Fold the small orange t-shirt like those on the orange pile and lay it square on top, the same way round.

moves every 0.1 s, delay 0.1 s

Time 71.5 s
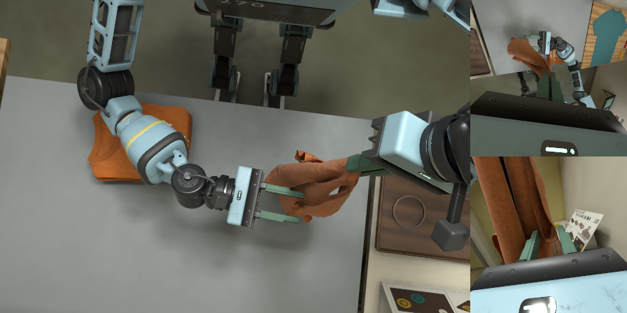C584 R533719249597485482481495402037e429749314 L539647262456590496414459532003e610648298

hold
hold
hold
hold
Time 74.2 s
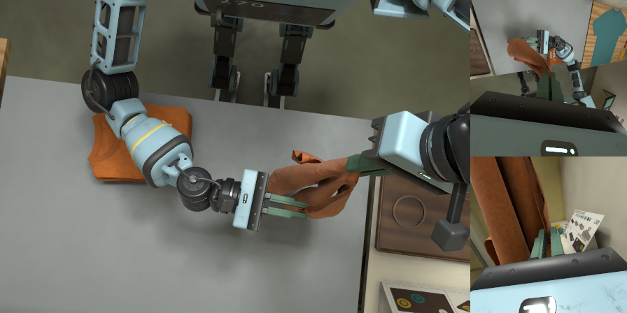C584 R535718247597485482481495402010e432748313 L539647262456590496414459532003e610648297

R500500500500500500495
R500500500500500500495
hold
hold
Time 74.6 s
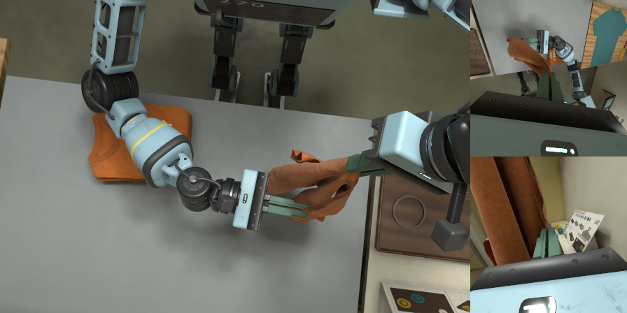C584 R535718247597485482481495402003e432748313 L539647262456590496414459532003e610648298

hold
hold
hold
hold
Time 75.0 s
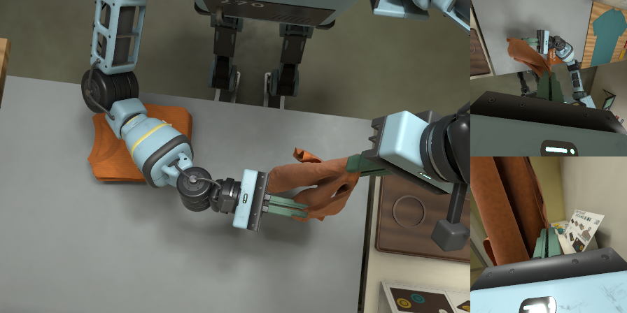C584 R535718247597485482481495402003e432748313 L539647262456590496414459532003e610648298

hold
hold
hold
hold
hold
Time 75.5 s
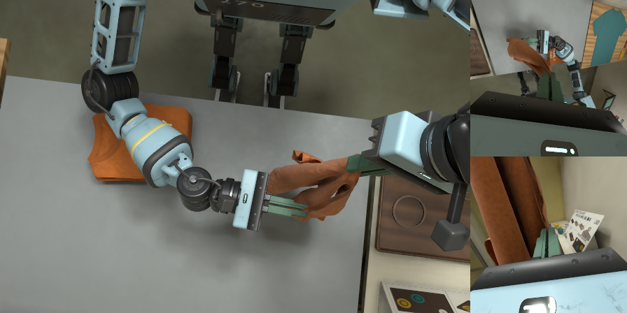C584 R535718247597485482481495402003e432748313 L539647262456590496414459532003e610648298

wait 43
R496498500500500502500 L501500500498502500500
R492497500500500504500 L502501500497504500500
R487495501500500505500 L504501500496507499500
R484493502500500507500 L505502500495509499500
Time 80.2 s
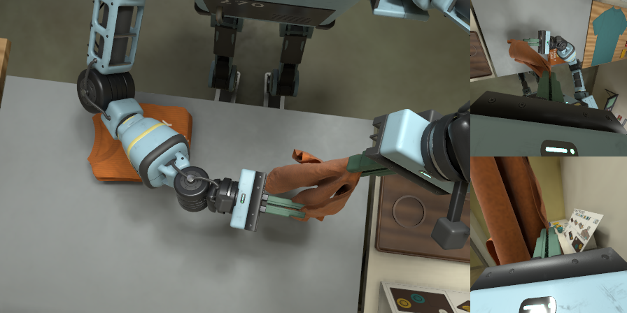C584 R534717247598488482481495402003e429746312 L539647262456589495415460535003e610649298

R480490501499500509500e472473494 L506503500494511499500
R478489502499500510500 L507504499493512499500
R478488502500500511500 L508504499493512499500
R479488503500499511500 L508504500493512499500
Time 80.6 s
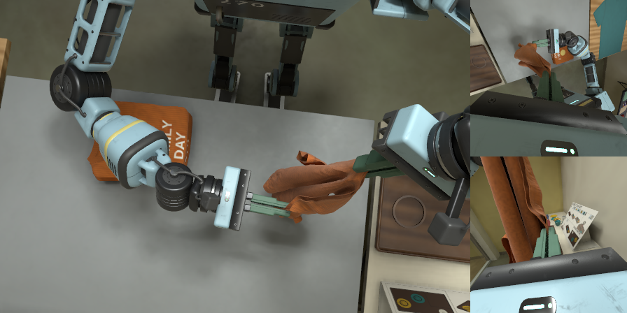C584 R525713248598500482482491402003e418736310 L542648262456590494422466552003e612650297

R480487504499499511500 L508505500492513499500
R481487504499499511500 L507506499492513499500
R482485504499499511500 L508506499493512499500
R482485504499500511500 L508506499493512499500
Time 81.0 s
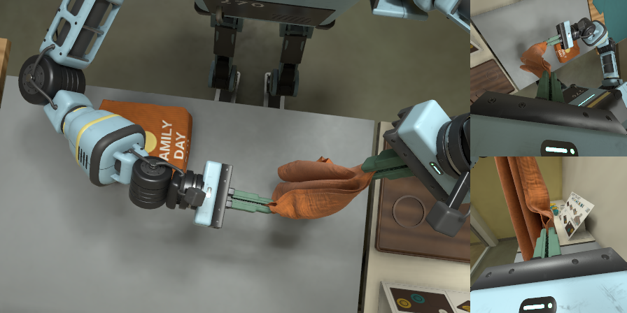C584 R517708249597516483484488402003e409723309 L545650261457590491432474569003e616653297

R483485505500500510500 L508506499493513499500
R484485505500499510500 L508506499493513499500
R485484504499499511500 L508506499492513499500
R487483505499500511500 L508507499492512499500
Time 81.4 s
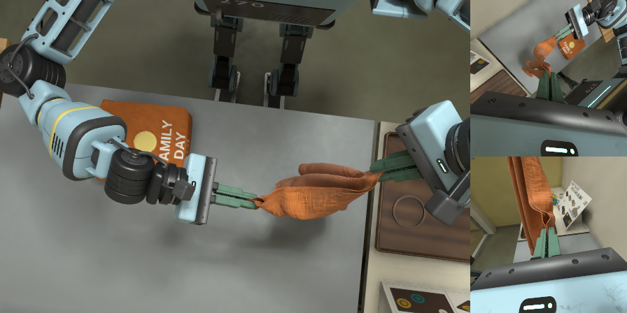C584 R510702251594529483486485402003e403712309 L548653261457590490445482581003e619657297

R488483505500501512500 L509507500493512499500
R488483506500502513500 L509507500493512499500
R488483506499502514500 L509508499492512500500
R488482507500503514500 L508509499492513500500
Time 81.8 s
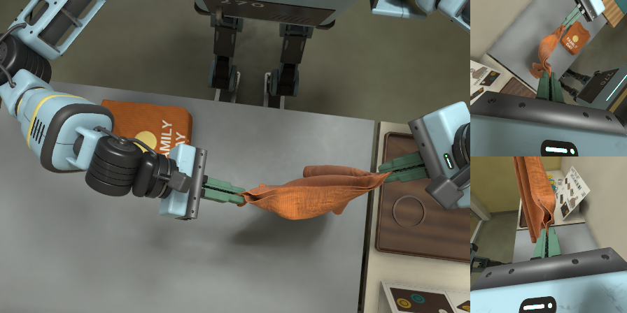C584 R503694254586548481489482402003e401700309 L553656261456589488463494593003e623661297

R489480509500503514500 L509510499492513499500
R489479510500503514500 L509509499492512499500e512508505
R490479511500503514500 L509510499492512500500
R490479512500503514500 L509511499492512500500
